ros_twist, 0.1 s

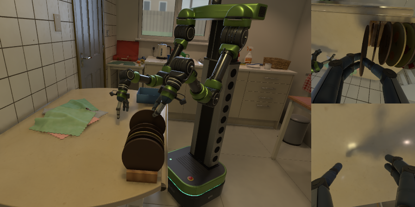R 645 -65 837, 0 0 -100, -70 -71 0, 101, tips 0 -59 146, 12 58 146, -12 59 147. L 655 327 996, 26 -38 -89, 62 77 -15, 0, tips 0 5 144, 12 -10 146, -12 -10 146. Base. Camera 1073 967 1342, -51 -78 -36, -85 52 6

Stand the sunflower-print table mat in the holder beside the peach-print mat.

right_twist: {linear: {x: 0.000, y: 0.000, z: 0.000}, angular: {x: 0.00, y: 0.00, z: 0.00}}
right_gripper: {position: 0.100}
right_thumb: {thumb_x: 0.000, thumb_y: 0.000, thumb_z: 0.000}
right_index: {index_x: 0.000, index_y: 0.000, index_z: 0.000}
right_middle: {middle_x: 0.000, middle_y: 0.000, middle_z: 0.000}
left_twist: {linear: {x: 0.007, y: 0.003, z: -0.005}, angular: {x: 0.00, y: 0.00, z: 0.00}}
left_gripper: {position: 0.000}
left_thumb: {thumb_x: 0.000, thumb_y: 0.000, thumb_z: 0.000}
left_index: {index_x: 0.000, index_y: 0.000, index_z: 0.000}
left_middle: {middle_x: 0.000, middle_y: 0.000, middle_z: 0.000}
cmd_vel: {linear: {x: 0.000, y: 0.000}, angular: {z: 0.00}}
